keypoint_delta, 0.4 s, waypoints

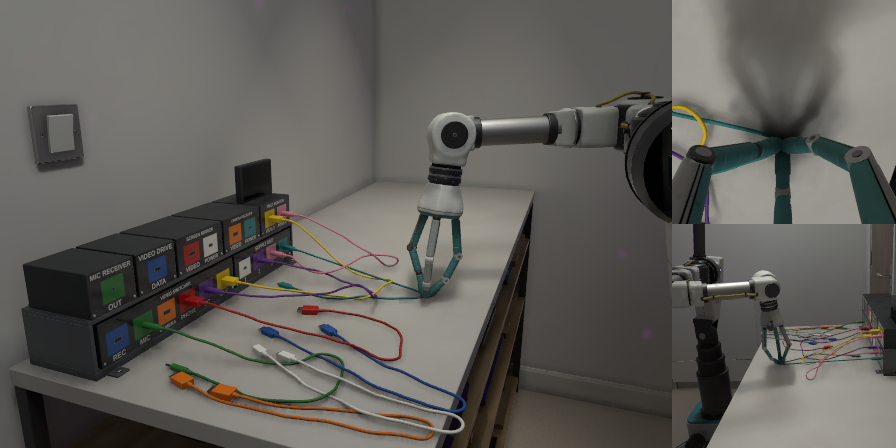R 168 379 955, -12 99 -8, 66 2 -75, 0, tips 0 -8 202, 4 0 200, -4 1 201. Base. Camera 393, 0 25 97, 100 1 0

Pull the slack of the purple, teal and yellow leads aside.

R491501497499501507504501495t500495498i507506499m493505498
